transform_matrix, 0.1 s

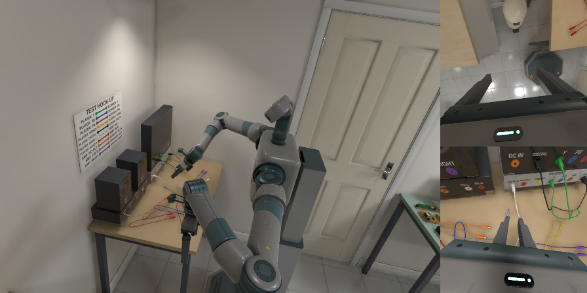R 607 -283 915, 52 -17 -84, -30 -95 0, 24. L 333 422 1115, 0 0 -100, 0 -100 0, 128. Base. Camera 209 1126 1918, 8 -88 -46, -98 -16 13
right matrix: 0.798 -0.301 0.523 0.607 -0.250 -0.954 -0.166 -0.283 0.549 0.002 -0.836 0.915; gripper: 0.024
left matrix: 1.000 0.001 -0.003 0.333 0.001 -1.000 -0.001 0.422 -0.003 0.001 -1.000 1.115; gripper: 0.128
base: 0.000 0.000 0.000

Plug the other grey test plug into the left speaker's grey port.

right matrix: 0.786 -0.342 0.514 0.603 -0.284 -0.940 -0.190 -0.256 0.548 0.003 -0.836 0.870
left matrix: 1.000 0.001 -0.002 0.333 0.001 -1.000 0.000 0.421 -0.002 0.000 -1.000 1.115
base: 0.000 0.000 0.001
